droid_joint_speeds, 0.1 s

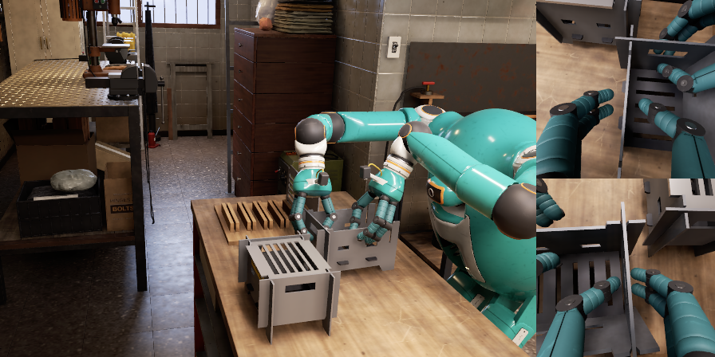R joints 111 28 -63 71 -86 73 -117, 565 133 81, 7 47 -88, 100 3 9, 13, tips 0 -16 145, 12 15 146, -12 14 146. L joints 97 69 -52 133 -109 103 -3, 479 186 105, 50 10 -86, 12 -99 -5, 33, tips 0 26 145, 12 -23 147, -12 -24 147. Torso joints 408. Base. Camera 952 1127 571, -25 -91 -32, -97 26 3

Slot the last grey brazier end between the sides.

[0.15, 0.19, -0.08, 0.06, 0.25, 0.04, -0.03, 0.89, 0.000, 0.000, 0.000, 0.000, 0.000, 0.000, 0.000, 0.000, 0.000, 0.31, 0.15, -0.06, -0.03, 0.32, -0.03, -0.03, 0.35, 0.000, 0.088, 0.003, 0.000, -0.084, 0.004, 0.000, -0.084, 0.003, 0.013, 0.000, 0.000, 0.00]
